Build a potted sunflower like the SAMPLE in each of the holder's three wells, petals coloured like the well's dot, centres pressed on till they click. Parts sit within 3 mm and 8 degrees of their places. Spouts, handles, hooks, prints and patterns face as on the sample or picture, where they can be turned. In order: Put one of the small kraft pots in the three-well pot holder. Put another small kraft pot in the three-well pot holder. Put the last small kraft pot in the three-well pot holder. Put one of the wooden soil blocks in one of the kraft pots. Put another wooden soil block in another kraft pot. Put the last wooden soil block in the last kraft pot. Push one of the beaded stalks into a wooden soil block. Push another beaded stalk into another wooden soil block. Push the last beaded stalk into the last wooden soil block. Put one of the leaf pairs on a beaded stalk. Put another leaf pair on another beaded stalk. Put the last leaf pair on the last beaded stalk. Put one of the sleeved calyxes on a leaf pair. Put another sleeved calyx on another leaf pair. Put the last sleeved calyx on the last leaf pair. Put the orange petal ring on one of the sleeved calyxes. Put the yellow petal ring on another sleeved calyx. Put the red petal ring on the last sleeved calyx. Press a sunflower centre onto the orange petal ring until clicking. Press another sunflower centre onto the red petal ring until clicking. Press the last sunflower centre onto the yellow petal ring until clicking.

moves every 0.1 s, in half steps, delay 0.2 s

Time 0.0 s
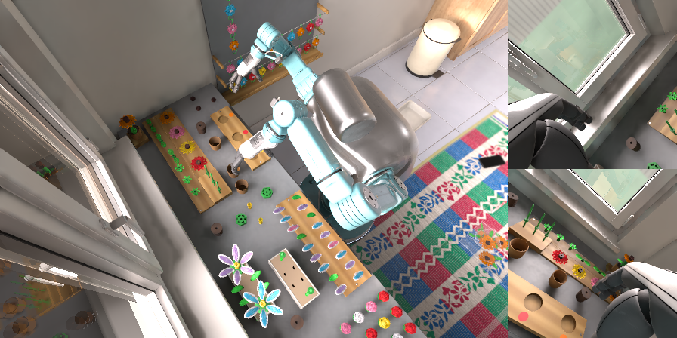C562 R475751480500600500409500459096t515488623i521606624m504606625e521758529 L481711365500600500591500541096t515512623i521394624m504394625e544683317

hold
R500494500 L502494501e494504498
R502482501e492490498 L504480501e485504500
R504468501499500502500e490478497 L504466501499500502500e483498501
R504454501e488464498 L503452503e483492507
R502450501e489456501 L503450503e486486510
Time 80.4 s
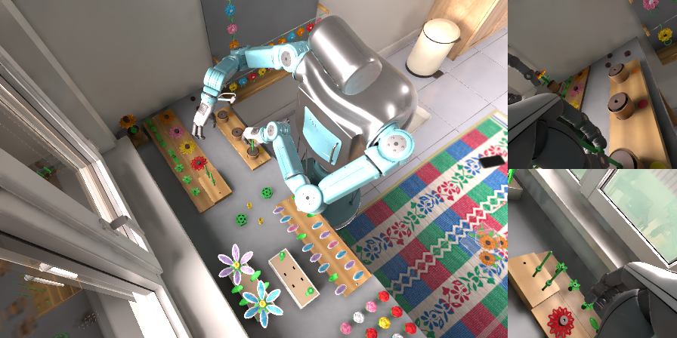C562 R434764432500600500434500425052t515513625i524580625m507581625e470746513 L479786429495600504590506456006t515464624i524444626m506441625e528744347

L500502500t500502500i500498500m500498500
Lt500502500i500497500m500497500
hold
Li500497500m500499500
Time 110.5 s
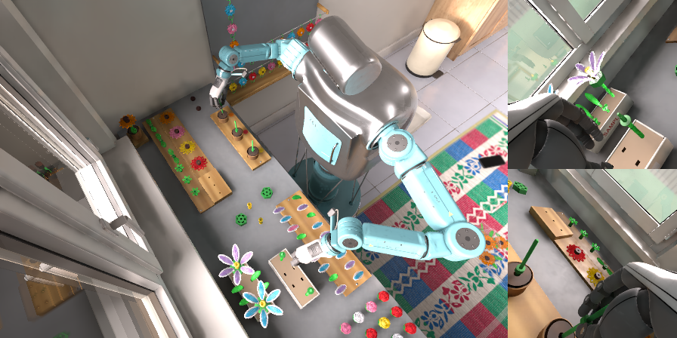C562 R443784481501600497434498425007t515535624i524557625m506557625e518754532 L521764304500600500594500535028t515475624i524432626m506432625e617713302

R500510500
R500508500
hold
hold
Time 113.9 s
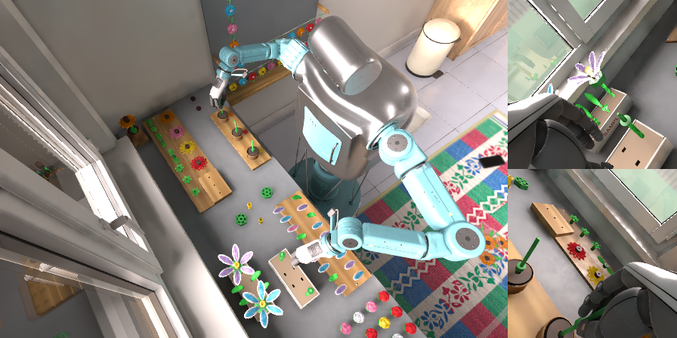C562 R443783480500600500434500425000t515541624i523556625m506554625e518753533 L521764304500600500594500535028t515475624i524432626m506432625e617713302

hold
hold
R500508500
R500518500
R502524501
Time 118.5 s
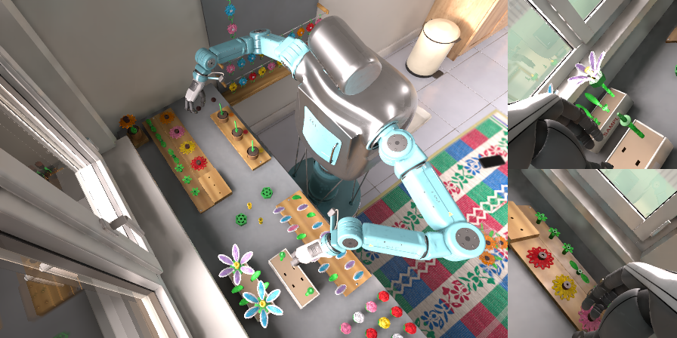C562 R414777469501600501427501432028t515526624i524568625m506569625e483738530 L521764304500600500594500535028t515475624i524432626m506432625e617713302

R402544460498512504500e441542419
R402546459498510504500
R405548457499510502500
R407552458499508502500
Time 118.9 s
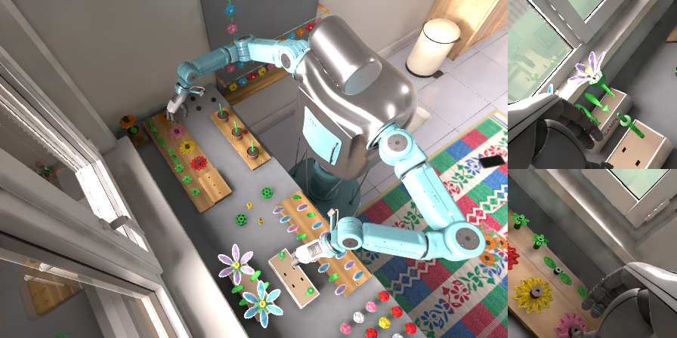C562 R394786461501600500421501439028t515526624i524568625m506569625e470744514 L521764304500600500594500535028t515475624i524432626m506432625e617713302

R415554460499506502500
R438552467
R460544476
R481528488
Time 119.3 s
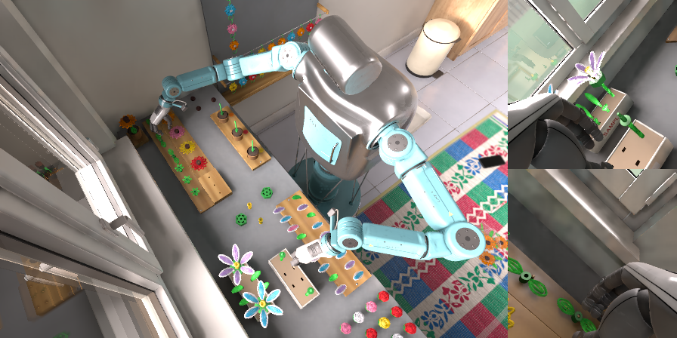C562 R375796454501600499417500444028t515526624i524568625m506569625e460746493 L521764304500600500594500535028t515475624i524432626m506432625e617713302

hold
R499502497502500501500
hold
hold
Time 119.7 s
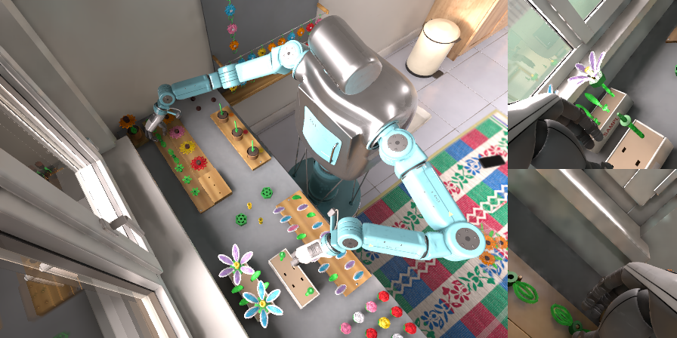C562 R371800452500600500417500444028t515526624i524568625m506569625e458746488 L521764304500600500594500535028t515475624i524432626m506432625e617713302

R494518499i500501500
R489534500t500504499i500499500m500498499
R492540499t500501500m500499500
R496534500t500503499m500499500
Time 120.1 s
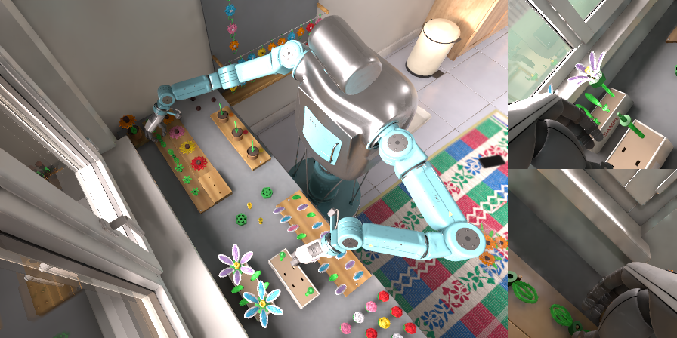C562 R370803452500600500417500444028t515526624i524568625m506569625e457746484 L521764304500600500594500535028t515475624i524432626m506432625e617713302

R500520500t500499500
hold
Rt500498501
R502504501500500500500
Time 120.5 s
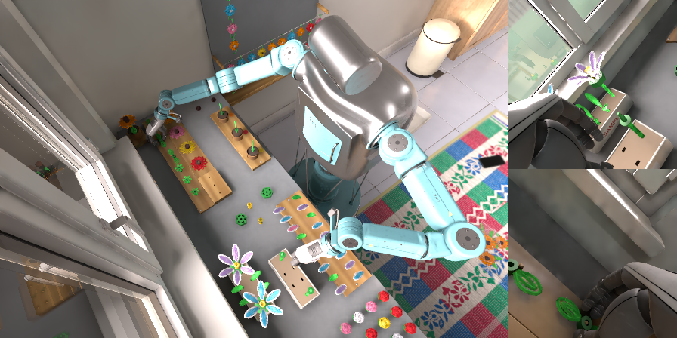C562 R369808451500600500417500444024t515528624i524567625m506567625e456745481 L521764304500600500594500535028t515475624i524432626m506432625e617713302

Rt500498501i500501501
Ri500501500
Rt500501500i500498500m500498500
Rt500504500i500495500m500496500
Rm500496500
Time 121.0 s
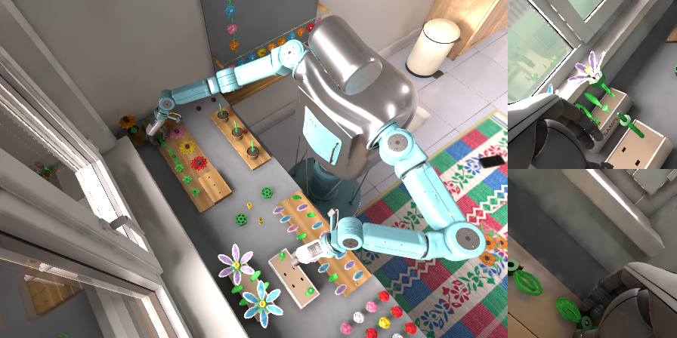C562 R369808451500600500417500444024t515528624i524567625m506567625e456746482 L521764304500600500594500535028t515475624i524432626m506432625e617713302

Rt500504500i500495500m500496500
Rt500505500i500494500m500496500
Rt500506500i500494500m500496501
Rt500507500i500494500m500496501
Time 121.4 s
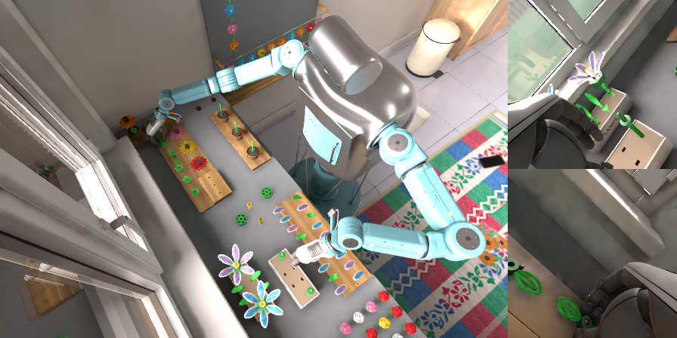C562 R370808452500600500417500444016t515530625i524560626m506562625e457746482 L521764304500600500594500535028t515475624i524432626m506432625e617713302

Rt500508499i500494500m500495500
Rt500503499i500499499m500494499
Rt500507498i499498499m500498499
Rt501510497i499497498m500498498
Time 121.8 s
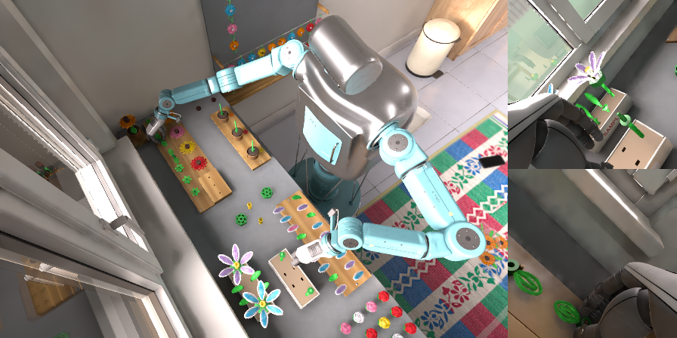C562 R370808451500600500417500444010t515532626i524555626m506557626e456745482 L522764304500600500594500535028t515475624i524432626m506432625e617713302

hold
R500504500
R500496500m500497499
R500484500
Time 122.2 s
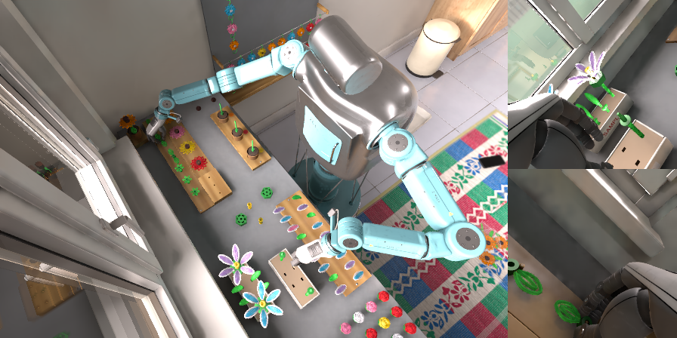C562 R370808452500600500417500444009t515533625i524556625m507558625e456746482 L521764304500600500594500535028t515475624i524432626m506432625e617713302

R498468499t500508498
R502458501t500507499
R517442507
R534428517
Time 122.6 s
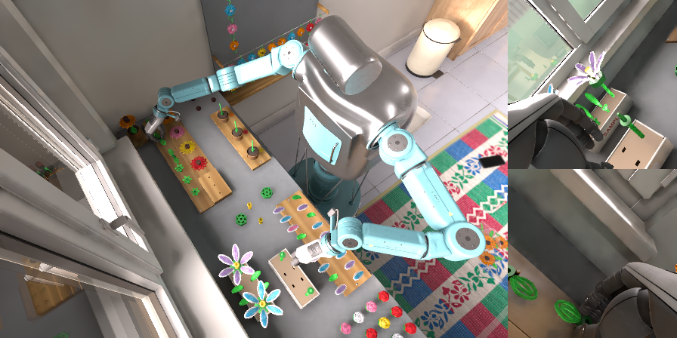C562 R370802451500600500417500444009t515533625i524556625m507559626e457745485 L521764304500600500594500535028t515475624i524432626m506432625e617713302

R558426527t501507498i499497500
R577432533498502499500t501508498
R591442536i499496499m499496498
R595448538
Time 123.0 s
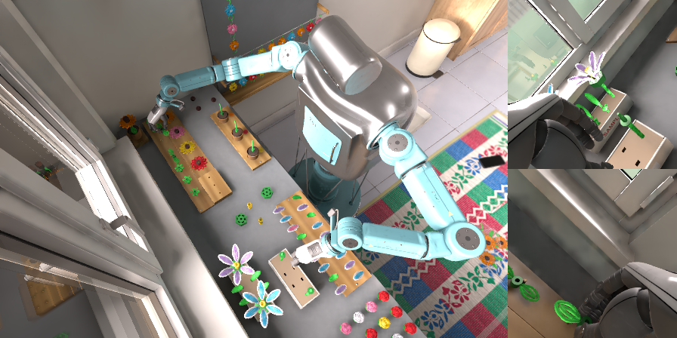C562 R381787457499600500417499444009t515533625i524556626m507559626e464746504 L521764304500600500594500535028t515475624i524432626m506432625e617713302

R597454539501500498500
R597456537e562466585
R597456537e568490564
R598456540499502497500e576514547
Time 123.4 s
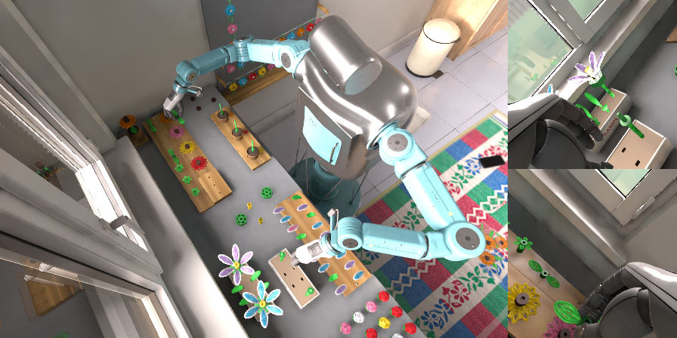C562 R401777465499600500417499445009t515533625i524556626m506558625e476738525 L521764304500600500594500535028t515475624i524432626m506432625e617713302

R598458541
R599462544
R598472546
R596486545
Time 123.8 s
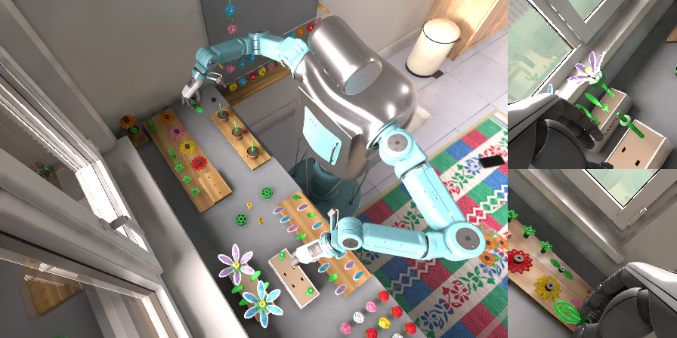C562 R422768473499600499416499446009t515533625i524556626m506558625e493744532 L521764304500600500594500535028t515475624i524432626m506432625e617713302

R571508532
R540526519
R516524509m500497499
R507514505t501507498
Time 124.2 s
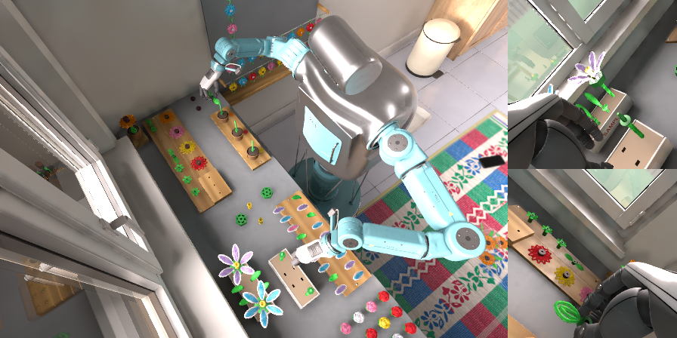C562 R437769480499600500416499446009t515533625i524556626m506558625e509751533 L521764304500600500594500535028t515475624i524432626m506432625e617713302

hold
hold
hold
R510504498500512500500
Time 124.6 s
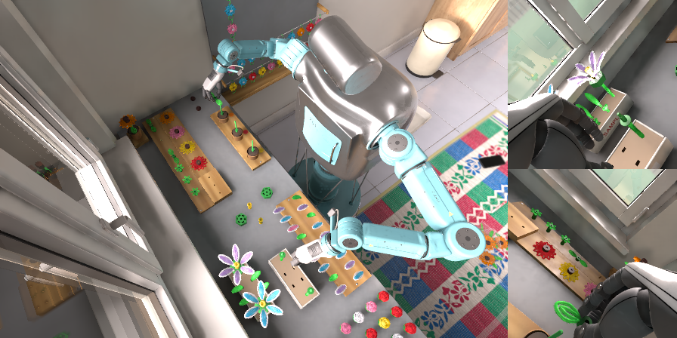C562 R438771480500600500416500446009t515533625i524556626m506558626e511752533 L521764304500600500594500535028t515475624i524432626m506432625e617713302

R519508495502522501500
R522510494502522501500
R517512496500516500500
R512514498500510500500
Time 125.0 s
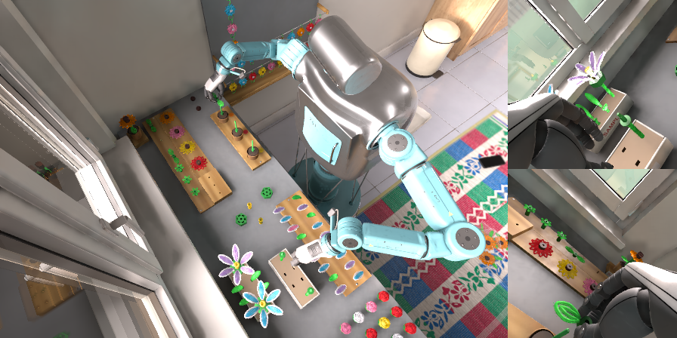C562 R441772479499600500410500456009t515533625i524556626m506558626e513754532 L521764304500600500594500535028t515475624i524432626m506432625e617713302

R505514498500506500500
R503514499
R500514500
R499512502
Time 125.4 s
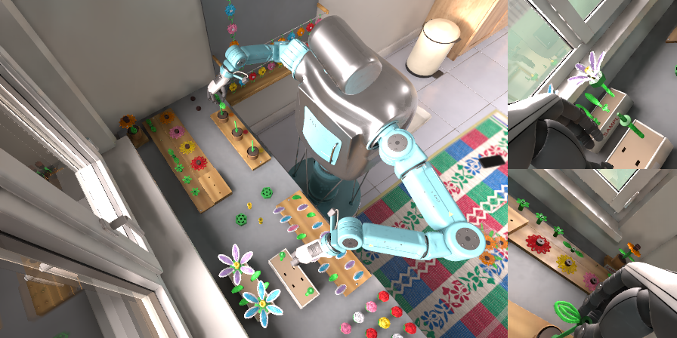C562 R443775479500600500408500461009t515533625i524556626m506558626e516755531 L521764304500600500594500535028t515475624i524432626m506432625e617713302

R500510500
hold
hold
hold
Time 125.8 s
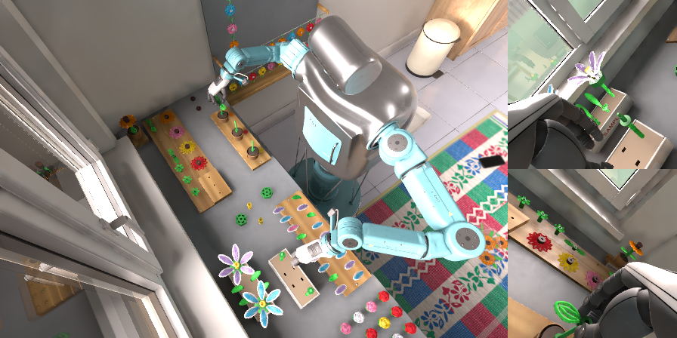C562 R443777479500600500408500461009t515533625i524556626m506558626e517756531 L521764304500600500594500535028t515475624i524432626m506432625e617713302

R501520503
R501540503
R501554503
R501556503
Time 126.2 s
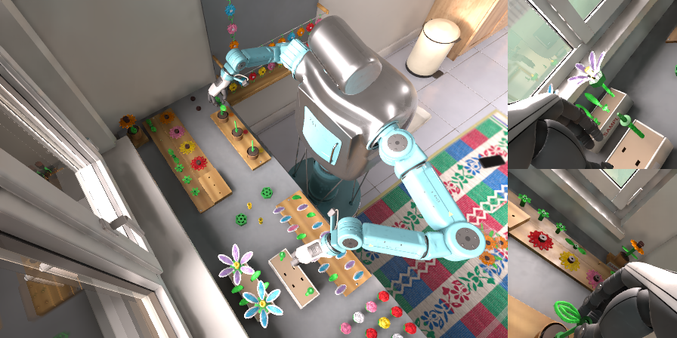C562 R443781479500600500408500461009t515533625i524556626m506558626e520757530 L521764304500600500594500535028t515475624i524432626m506432625e617713302

R501552503
R500540500
R500522500
hold
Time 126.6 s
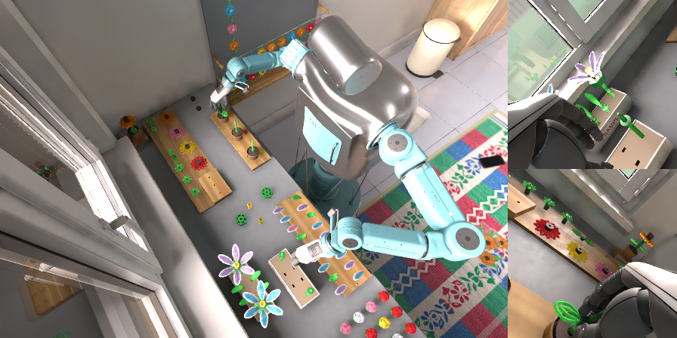C562 R443792480500600500408500460009t515533625i524556626m506558626e524759528 L521764304500600500594500535028t515475624i524432626m506432625e617713302

hold
hold
Rt500503499i500498499m500498499
R500498500t500499500i500499500m500499500
Ri500501500m500501500
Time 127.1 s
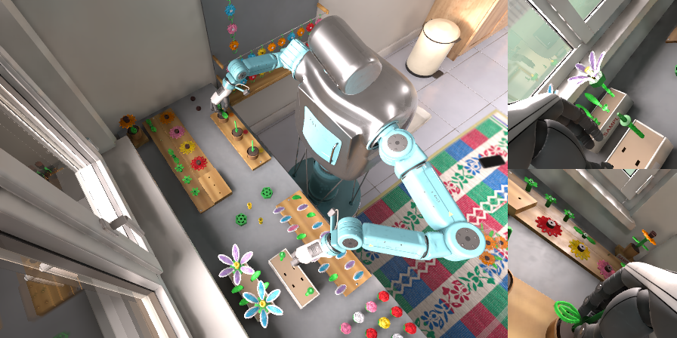C562 R443792480500600500408500460009t515533625i524556626m506558626e525759528 L521764304500600500594500535028t515475624i524432626m506432625e617713302

Rt500499500i500502500m500502500
R500498500t500498500i500503500m500503500
R500496500t500497500i500503500m500503500
R500484500t500494500i500510500m500508500
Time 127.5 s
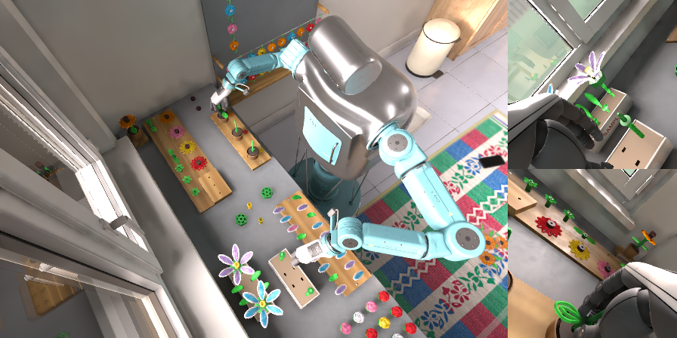C562 R443792480500600500408500460013t515531625i524558626m507560626e525759528 L521764304500600500594500535028t515475624i524432626m506432625e617713302

R500472500t500495499m500506499
R501456498t500498499
R499442497m500501500
R498436499
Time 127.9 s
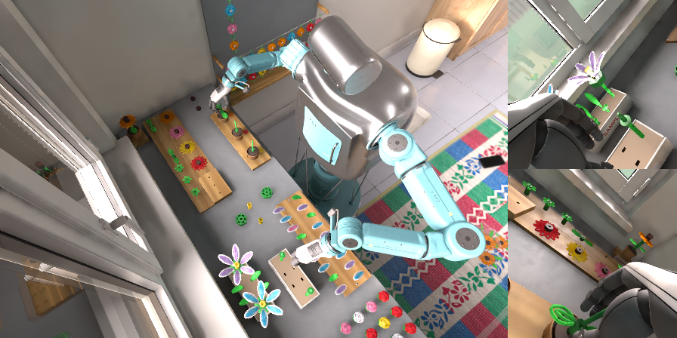C562 R443786480500600500408500461026t515526625i524567626m507567625e522758529 L521764304500600500594500535028t515475624i524432626m506432625e617713302

R497438503
R482448516500504500500
R463462532500508500500
R445494548499512502500
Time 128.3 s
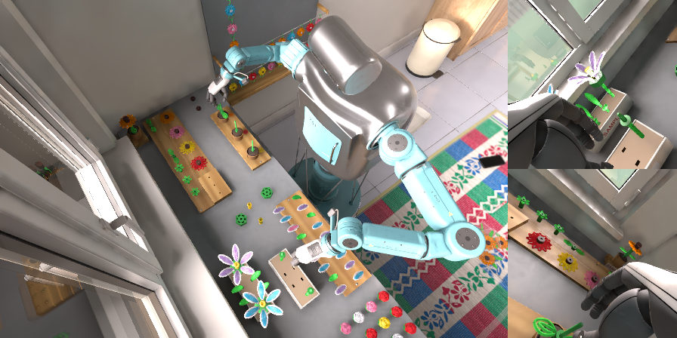C562 R441774481499600500408499461026t515526624i524567626m507567625e516755531 L521764304500600500594500535028t515475624i524432626m506432625e617713302

R435526557499514502500
R434544559499516502500
R435550557501516503500
R435554557500514504500
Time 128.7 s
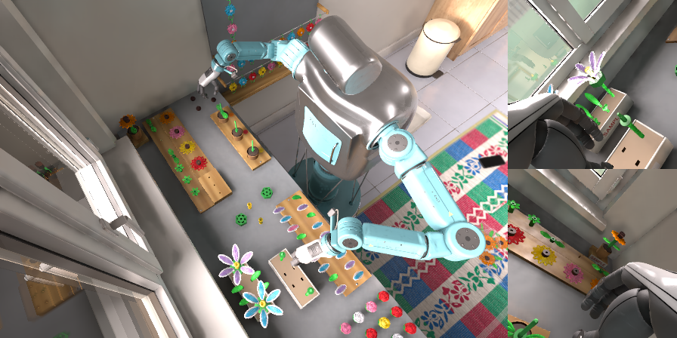C562 R428777492499600499404499471026t515526624i524567626m507567625e512754531 L521764304500600500594500535028t515475624i524432626m506432625e617713302

R438552554500512504500
R452542542501508503500
R465530531
R482516516
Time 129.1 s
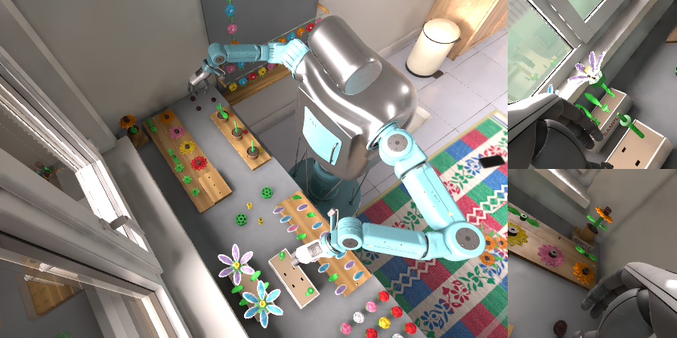C562 R416787503497600499402497479026t515526624i524568626m507567625e508755530 L521764304500600500594500535028t515475624i524432626m506432625e617713302

hold
hold
hold
hold
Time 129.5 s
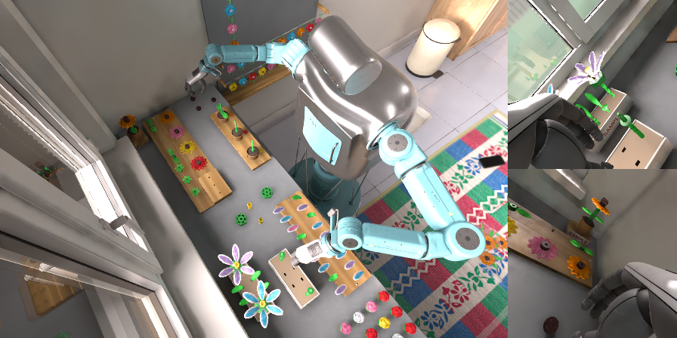C562 R414789505497600500402497479026t515526624i524567626m507567625e507755529 L521764304500600500594500535028t515475624i524432626m506432625e617713302

B500500501
B500498510
B500495526
B500492543
B499489555
